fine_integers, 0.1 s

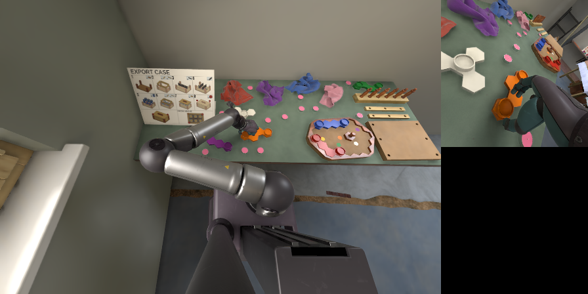R 430 6 58, 0 1 -100, 27 -96 -1, 54, tips 15 12 124, 24 81 125, 6 82 125, -10 40 66, -22 39 59. Base. Camera 1 156 799, 41 0 -91, 0 -100 0
43005,556,5788,-31065,-4294,7,5448,1514,1217,12411,2405,8141,12509,646,8189,12520,-983,3995,6586,-2175,3893,5924,0,0,0

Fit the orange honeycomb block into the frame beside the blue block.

43091,544,3434,-31076,-4293,-11,5442,1514,1193,12411,2402,8216,12509,639,8235,12521,-987,3986,6586,-2142,3900,5884,1,1,0
